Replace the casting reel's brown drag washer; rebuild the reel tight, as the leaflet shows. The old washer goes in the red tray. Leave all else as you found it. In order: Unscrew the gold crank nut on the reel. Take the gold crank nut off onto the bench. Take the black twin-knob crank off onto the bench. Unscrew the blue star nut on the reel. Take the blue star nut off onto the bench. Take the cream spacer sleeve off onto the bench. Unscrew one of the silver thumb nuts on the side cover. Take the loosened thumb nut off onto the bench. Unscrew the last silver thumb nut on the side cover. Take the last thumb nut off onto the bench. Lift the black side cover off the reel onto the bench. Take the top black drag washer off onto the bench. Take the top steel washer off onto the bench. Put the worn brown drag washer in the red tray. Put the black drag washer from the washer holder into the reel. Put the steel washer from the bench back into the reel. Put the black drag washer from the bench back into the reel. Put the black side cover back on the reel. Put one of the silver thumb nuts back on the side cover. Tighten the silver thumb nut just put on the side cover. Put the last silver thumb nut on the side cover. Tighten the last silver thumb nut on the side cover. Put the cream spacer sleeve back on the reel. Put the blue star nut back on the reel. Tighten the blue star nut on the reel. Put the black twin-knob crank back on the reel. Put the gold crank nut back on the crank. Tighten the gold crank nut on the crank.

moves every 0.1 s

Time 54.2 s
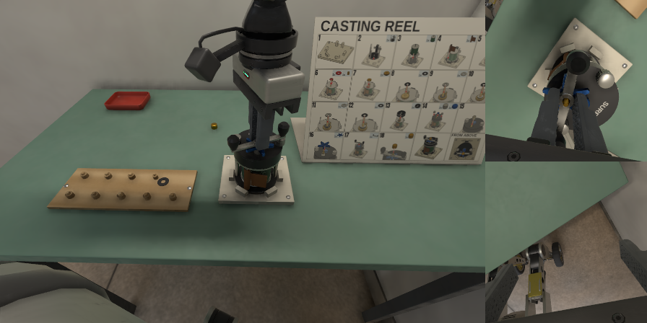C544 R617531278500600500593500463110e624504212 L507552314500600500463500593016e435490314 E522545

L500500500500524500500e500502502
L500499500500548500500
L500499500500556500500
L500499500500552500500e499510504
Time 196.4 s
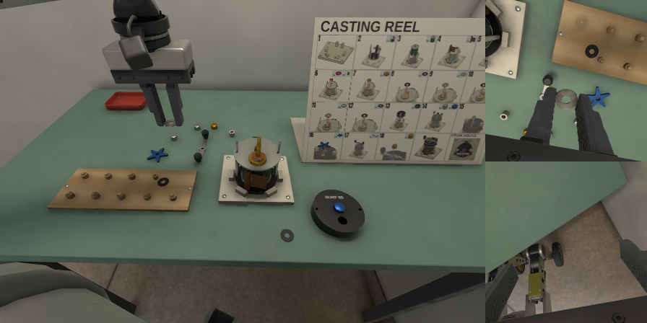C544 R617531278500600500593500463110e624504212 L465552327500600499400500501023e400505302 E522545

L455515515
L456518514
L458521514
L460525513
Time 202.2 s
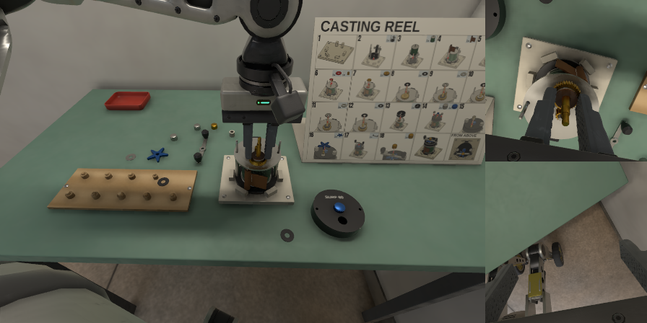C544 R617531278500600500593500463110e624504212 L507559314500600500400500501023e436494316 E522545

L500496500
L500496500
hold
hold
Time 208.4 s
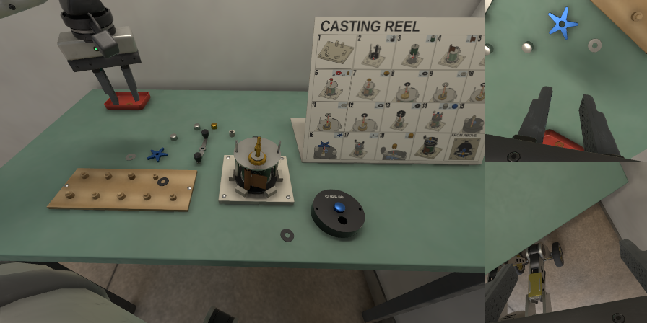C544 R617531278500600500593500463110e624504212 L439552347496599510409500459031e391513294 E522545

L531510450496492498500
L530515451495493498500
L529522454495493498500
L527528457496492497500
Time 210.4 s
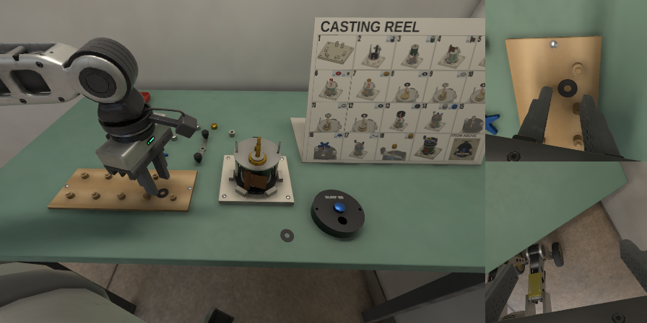C544 R617531278500600500593500463110e624504212 L459576310500600500475500403031e389518293 E522545

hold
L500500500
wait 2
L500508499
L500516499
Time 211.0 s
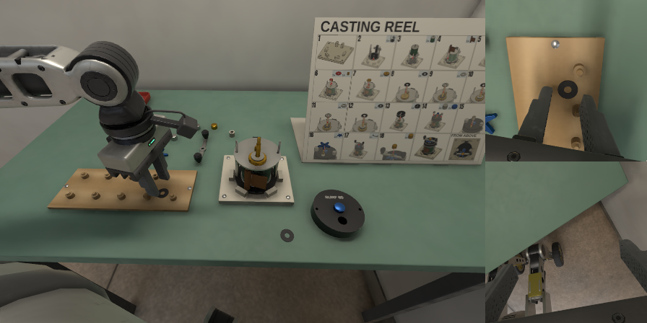C544 R617531278500600500593500463110e624504212 L459578310500600500476500403031e389519293 E522545

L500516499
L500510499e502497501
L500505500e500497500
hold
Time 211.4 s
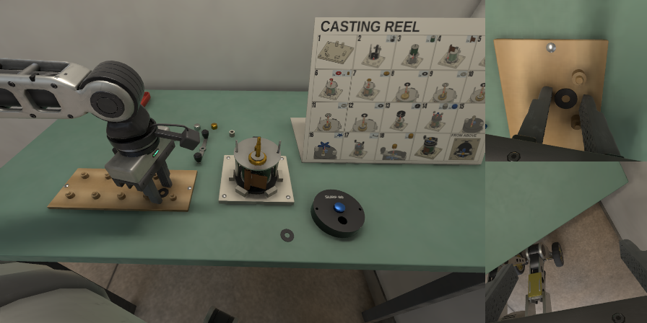C544 R616531278500600500593500463110e624504212 L459582310500600500476500403031e389519294 E522545

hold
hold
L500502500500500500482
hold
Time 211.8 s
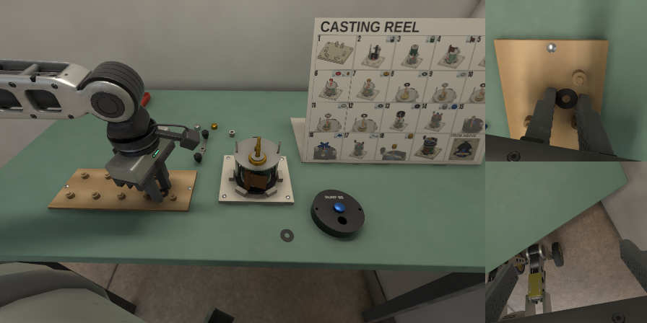C544 R617531278500600500593500463110e624504212 L459582310500600500476500403023e389519293 E522545

hold
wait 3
L500492500
L502480500500502500500
L508467501500513500500
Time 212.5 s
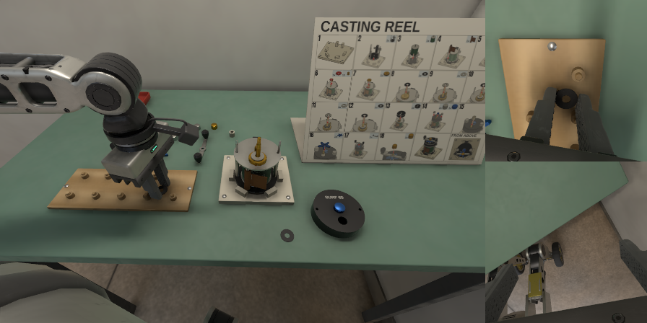C544 R617531278500600500593500463110e624504211 L460578310500600500475500403023e389518293 E522545

L515460502500524500500
L526457502500531500500
L535459503500534500500e532465523
L542464504500536501500e540464525
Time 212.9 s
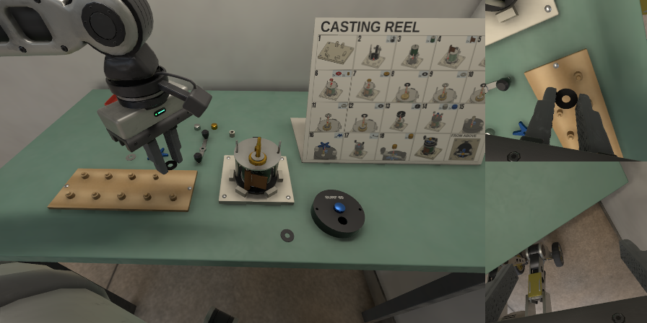C544 R617531278500600500593500463110e624504212 L470560311500600500436500423023e399506301 E522545

L547468504500536500500e545468523
L550474504499535500500e549474522
L551479504499535499500e549480519
L550486504500533499500
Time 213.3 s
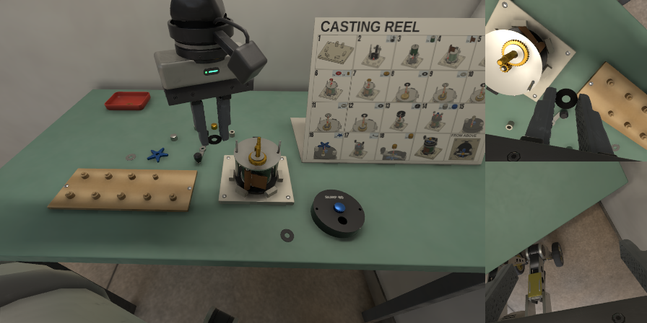C544 R616531278500600500593500463110e624504212 L492548313499600499405499467023e420494310 E522545

L546492504501530499500
L533499502500522499500
L519504502500514500500
L508504501500507500500
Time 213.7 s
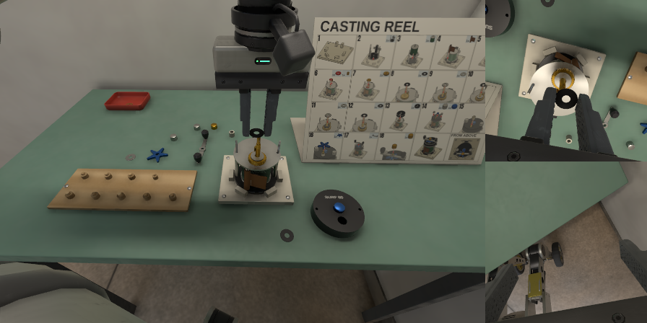C544 R616531278500600500593500463110e624504212 L507547314500600500400500501023e435493315 E522545

hold
L500500500
hold
hold
L500505501
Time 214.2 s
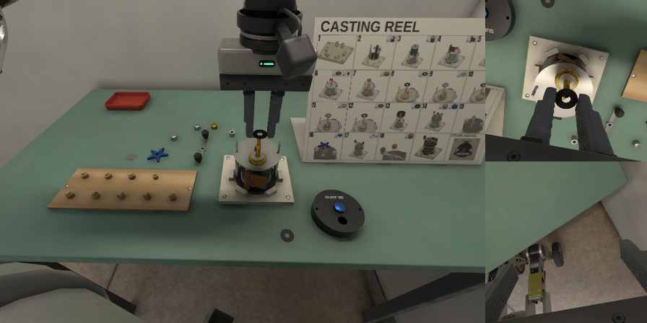C544 R617531278500600500593500463110e624504212 L507547314500600500400500503023e435493315 E522545

L499509501
L499511500
L500510500
L500507500
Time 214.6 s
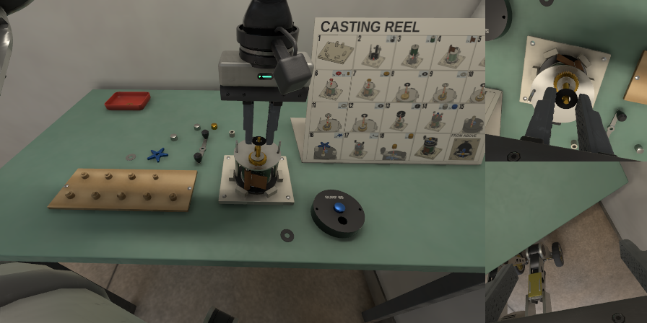C544 R617531278500600500593500463110e624504212 L507551314500600500400500503023e435495316 E522545

L500505500
hold
hold
hold
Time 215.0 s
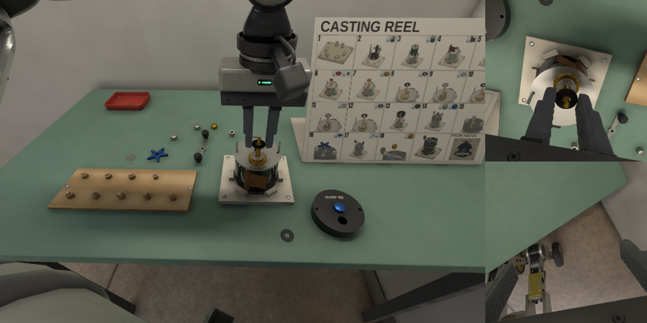C544 R617531278500600500593500463110e624504212 L507553314500600500400500503023e435495316 E522545

L500505500
L500511500
L500513500e500502501
L500512500
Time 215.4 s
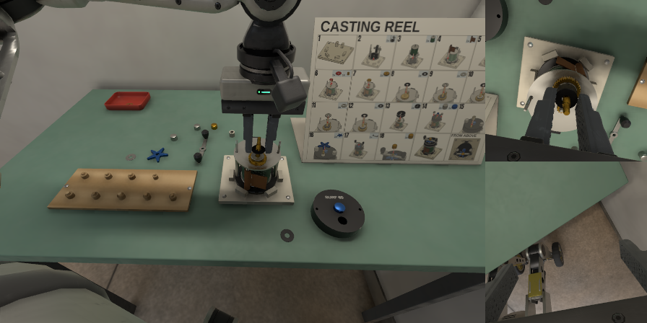C544 R617531278500600500593500463110e624504211 L507556314500600500400500503023e435497317 E522545

L500509500
L500507500
hold
L500501500500500500510
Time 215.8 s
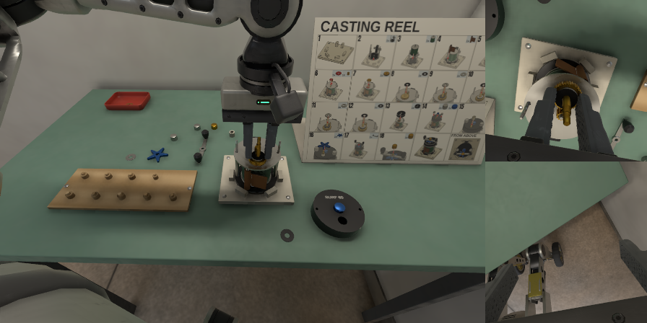C544 R617531278500600500593500463110e624504212 L507559314500600500400500503023e436497317 E522545

L500500500500500500508
hold
hold
L500500500
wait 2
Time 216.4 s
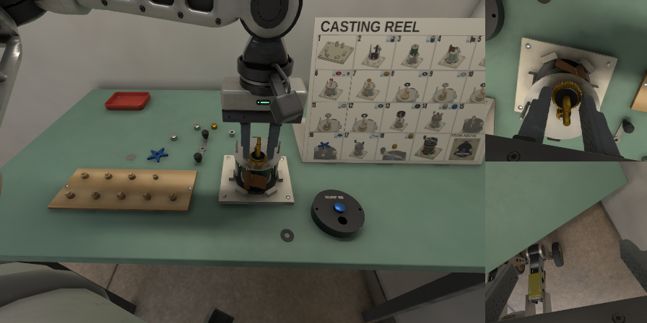C544 R617531278500600500593500463110e624504212 L507559314500600500400500503031e436497317 E522545

L500489500
L500477500
L500469500
L497467501
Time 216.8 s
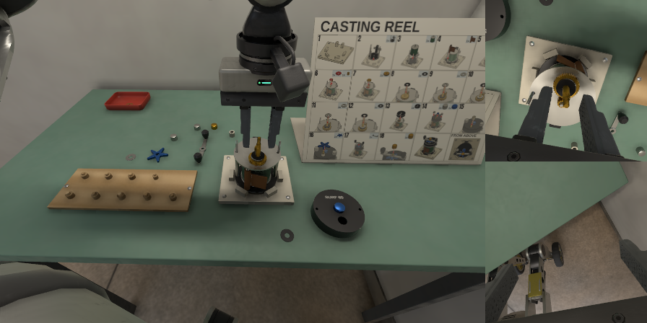C544 R617531278500600500593500463110e624504212 L507551314500600500400500503031e435495316 E522545

L485465505
L471466509e473492488
L457472514e462499486
L448482517500500500500e456508485
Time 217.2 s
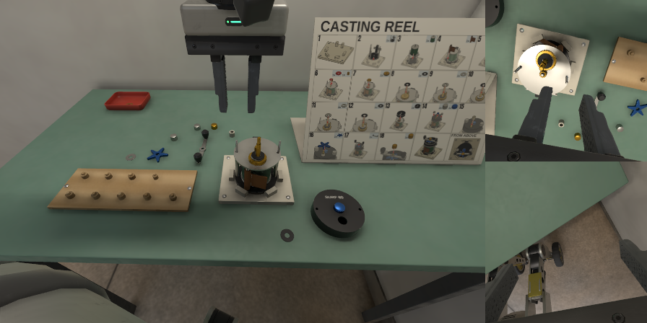C544 R617531278500600500593500463110e624504212 L495536318500600500400500503031e424492311 E522545

L444491518
L443498518
L443506518
L443512519
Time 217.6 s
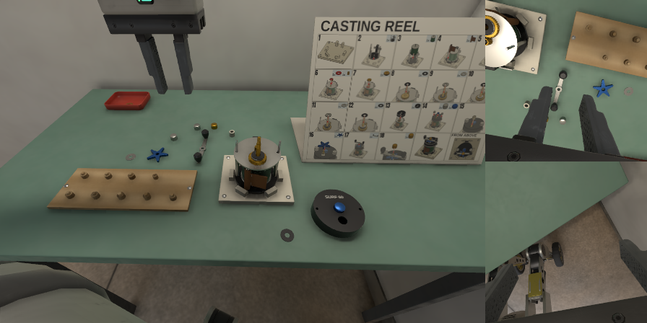C544 R617531278500600500593500463110e624504212 L471535326501600500400501503031e405501304 E522545

L445518518
L447523517e469526477
L450530516e474524477
L455537516
